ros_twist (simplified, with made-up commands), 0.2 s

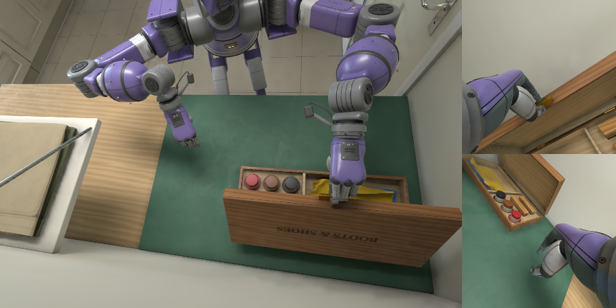R 471 -167 132, 0 0 -100, 98 18 0, 17, tips 15 24 125, 15 69 126, 7 43 74, -10 40 66. L 745 177 256, 51 -13 -85, -82 22 -53, 0, tips 16 -37 122, 17 -57 123, 6 -44 66, -10 -41 58. Base. Camera 828 30 838, -37 -11 -92, 13 98 -17

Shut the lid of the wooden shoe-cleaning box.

right_twist: {linear: {x: 0.000, y: 0.000, z: 0.000}, angular: {x: 0.00, y: 0.00, z: 0.00}}
right_gripper: {position: 0.017}
right_thumb: {thumb_x: 0.000, thumb_y: 0.000, thumb_z: 0.000}
right_index: {index_x: 0.000, index_y: 0.000, index_z: 0.000}
right_middle: {middle_x: 0.000, middle_y: 0.000, middle_z: 0.000}
right_ring: {ring_x: 0.000, ring_y: 0.000, ring_z: 0.000}
left_twist: {linear: {x: -0.095, y: 0.027, z: -0.053}, angular: {x: -0.13, y: -0.42, z: -0.01}}
left_gripper: {position: 0.000}
left_thumb: {thumb_x: 0.000, thumb_y: 0.007, thumb_z: 0.003}
left_index: {index_x: -0.002, index_y: -0.013, index_z: 0.001}
left_middle: {middle_x: 0.000, middle_y: 0.000, middle_z: 0.009}
left_ring: {ring_x: 0.000, ring_y: 0.001, ring_z: 0.008}
cmd_vel: {linear: {x: 0.000, y: 0.000}, angular: {z: 0.00}}
